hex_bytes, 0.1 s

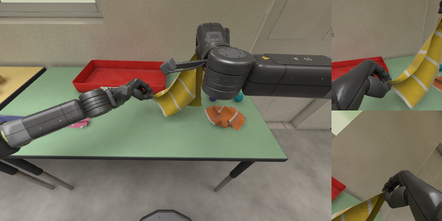R 107 182 421, 10 67 74, 1 -74 67, 0, tips 15 45 121, 21 56 125, 4 56 124, -13 53 122, -28 55 110. L -65 370 425, 64 72 26, -1 34 -94, 0, tips 16 -42 122, 22 -56 125, 4 -55 124, -13 -52 121, -28 -54 109. Base. Head 0 40. Camera 514, 0 74 68, 100 0 0

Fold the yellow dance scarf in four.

80982D7DA7D47E0801FFF8008008008008008008008008008008008008008008008398118647D48A07D3FEA800800800800800800800800800800800800800800800800800800800800
